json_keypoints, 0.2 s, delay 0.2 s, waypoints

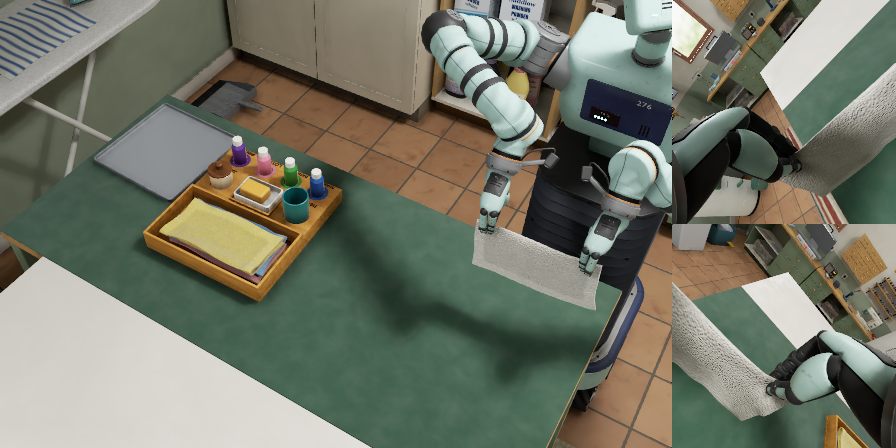R 592 -97 248, 0 0 -100, 100 4 0, 0, tips 13 29 105, 18 42 105, 6 42 106. L 585 93 247, 0 -1 -100, -100 -4 0, 0, tips 13 -29 105, 18 -42 105, 5 -42 105. Base. Camera 1551 201 1333, -55 -38 -74, -55 84 -2
{"right": {"points": [592.2, -96.9, 368.0, 582.4, -97.6, 248.0, 602.3, -96.7, 248.0], "thumb": [12.9, 29.5, 105.0], "index": [17.5, 42.1, 105.3], "middle": [5.9, 41.5, 105.8]}, "left": {"points": [584.0, 93.5, 367.1, 574.4, 92.3, 247.1, 594.6, 93.1, 247.2], "thumb": [12.6, -29.2, 104.6], "index": [17.7, -42.2, 105.2], "middle": [5.0, -41.8, 105.0]}, "base": [0.0, 0.0, 0.000]}

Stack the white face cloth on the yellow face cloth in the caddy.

{"right": {"points": [592.4, -101.9, 367.3, 582.8, -101.9, 247.3, 602.8, -101.1, 247.3], "thumb": [15.8, 56.9, 93.1], "index": [16.1, 26.9, 97.8], "middle": [4.3, 32.3, 100.5]}, "left": {"points": [583.7, 88.4, 367.6, 574.1, 87.8, 247.6, 594.1, 88.6, 247.7], "thumb": [15.8, -54.7, 92.9], "index": [16.1, -27.4, 97.6], "middle": [4.4, -34.3, 100.6]}, "base": [10.8, -57.3, 0.000]}
